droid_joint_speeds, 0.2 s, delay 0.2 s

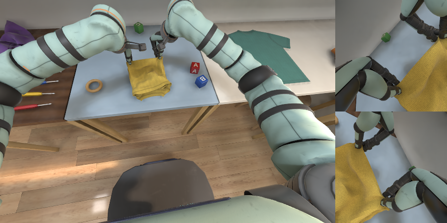R joints 80 37 -41 87 81 -90 48, 647 -45 89, 0 0 -100, 83 56 0, 0, tips 13 29 105, 18 42 105, 2 39 106. L joints 88 44 -58 98 80 -106 104, 627 76 90, 1 1 -100, -100 -4 -1, 0, tips 12 -29 105, 18 -42 106, 4 -41 106. Torso joints 122. Base. Head -9 49. Camera 220 -12 439, 40 -10 -91, -14 -99 4

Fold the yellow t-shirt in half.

[0.01, 0.03, 0.00, 0.07, 0.03, -0.05, 0.06, 1.00, 0.000, 0.000, 0.000, 0.000, 0.000, 0.000, 0.000, 0.000, 0.000, 0.03, 0.01, 0.00, 0.05, 0.05, -0.05, 0.06, 1.00, 0.000, 0.000, 0.000, 0.000, 0.000, 0.000, 0.000, 0.000, 0.000, 0.000, 0.000, 0.000, 0.00, 0.00, 0.00]
